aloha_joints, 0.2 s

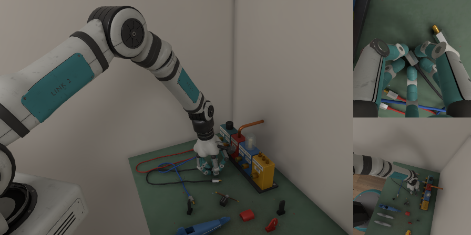R joints 22 62 82 -13 31 -116, 622 -258 17, 3 -14 -99, -24 96 -14, 26, tips 0 -23 147, 19 -6 147, 13 16 146, -12 16 146, -20 -6 147. Torso joints 794. Base. Camera -115 -428 662, 81 33 -48, 32 -94 -9
[0.385, 1.084, 1.436, -0.218, 0.548, -2.021, 0.17, 0.000, -0.023, 0.147, 0.019, -0.006, 0.147, 0.013, 0.016, 0.146, -0.012, 0.016, 0.146, -0.020, -0.006, 0.147, 0.794, 0.000, 0.000, 0.000]

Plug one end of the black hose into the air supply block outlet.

[0.385, 1.090, 1.434, -0.235, 0.543, -2.005, 0.14, 0.000, -0.022, 0.147, 0.013, -0.004, 0.147, 0.010, 0.013, 0.147, -0.010, 0.014, 0.147, -0.014, -0.004, 0.147, 0.793, 0.000, 0.000, 0.000]
